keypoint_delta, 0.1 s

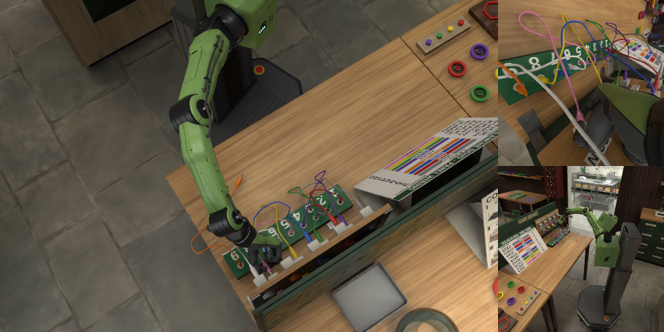R -34 1561 298, 19 60 -78, 73 44 52, 1, tips 18 35 106, 18 57 108, 7 45 63, -10 43 56. Base. Camera 2512, -5 93 36, 100 6 0

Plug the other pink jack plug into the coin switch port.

R500500499504502503497498498t500507497i501494497m500500499r500500500 B500500500
